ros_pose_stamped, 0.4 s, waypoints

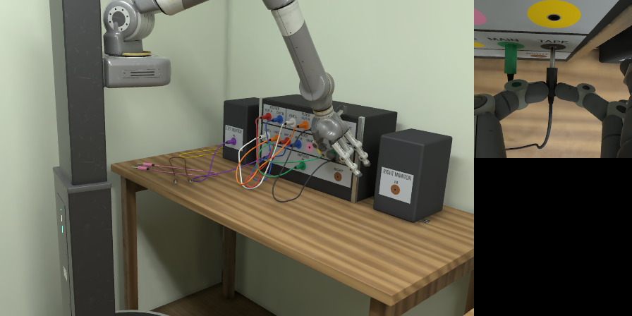R 663 -252 150, 44 10 -89, 21 -98 -1, 7, tips 0 -18 158, 30 94 177, 0 12 161, -30 106 172. Camera -419 -1528 599, 47 84 -27, 88 -48 3
pose: {position: {x: 0.6633, y: -0.2518, z: 0.1505}, orientation: {x: -0.968, y: -0.101, z: -0.230, w: 0.027}}
gripper: {position: 0.0071}
thumb: {thumb_x: 0.0000, thumb_y: -0.0180, thumb_z: 0.1577}
index: {index_x: 0.0303, index_y: 0.0942, index_z: 0.1766}
middle: {middle_x: 0.0000, middle_y: 0.0124, middle_z: 0.1607}
ring: {ring_x: -0.0303, ring_y: 0.1061, ring_z: 0.1716}

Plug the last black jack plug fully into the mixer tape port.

pose: {position: {x: 0.6622, y: -0.2505, z: 0.1510}, orientation: {x: -0.966, y: -0.101, z: -0.237, w: 0.027}}
gripper: {position: 0.0000}
thumb: {thumb_x: 0.0000, thumb_y: -0.0087, thumb_z: 0.1516}
index: {index_x: 0.0303, index_y: 0.0941, index_z: 0.1767}
middle: {middle_x: 0.0000, middle_y: -0.0034, middle_z: 0.1517}
ring: {ring_x: -0.0303, ring_y: 0.1072, ring_z: 0.1704}
